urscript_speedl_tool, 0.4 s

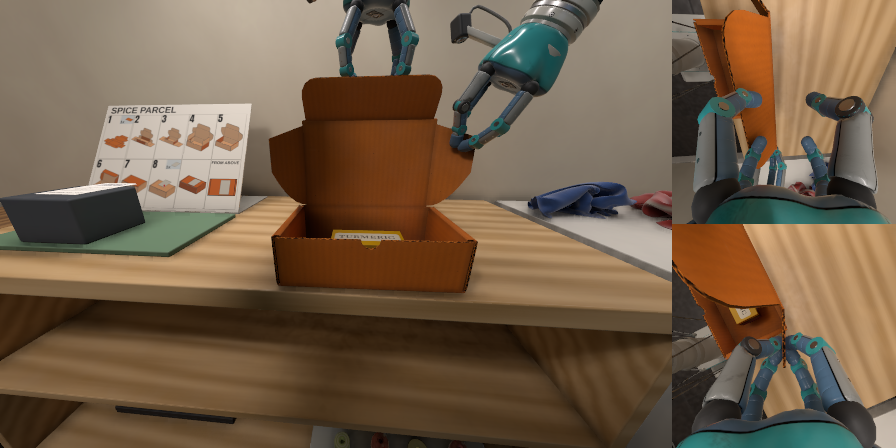R 176 -3 333, -43 87 23, 89 36 29, 2, tips 0 -7 122, 8 0 122, 0 8 122, -8 0 121. L 52 -82 369, 1 100 9, -65 -6 76, 65, tips 0 39 123, 39 0 123, 0 -39 123, -40 0 123. Base. Camera 161, 0 33 94, 100 0 0

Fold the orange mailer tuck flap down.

speedl(in_tool([0.000, 0.000, 0.000, 0.00, 0.00, 0.00]), a=5) # right
rq_move(255) # right
set_thumb([0.000, 0.000, 0.000]) # right
set_index([0.000, 0.000, 0.000]) # right
set_middle([0.000, 0.000, 0.000]) # right
set_ring([0.000, 0.000, -0.001]) # right
speedl(in_tool([0.044, -0.038, 0.059, 0.01, 0.01, -0.01]), a=5) # left
rq_move(123) # left
set_thumb([0.000, 0.000, 0.000]) # left
set_index([0.000, 0.000, 0.000]) # left
set_middle([0.000, 0.000, 0.000]) # left
set_ring([0.000, 0.000, 0.000]) # left
set_base([0.000, 0.000, 0.000])
